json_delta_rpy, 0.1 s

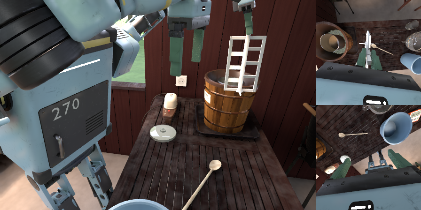R 430 39 561, 0 0 -100, 0 -100 0, 110. L 507 463 589, 29 2 -96, 4 -100 -1, 15. Base. Camera 574 -353 675, -43 77 -47, 87 49 0

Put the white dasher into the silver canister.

{"left": {"grip": 0.00}, "base": {"forward": -4.9, "left": 16.1, "turn_left": 0.4}}
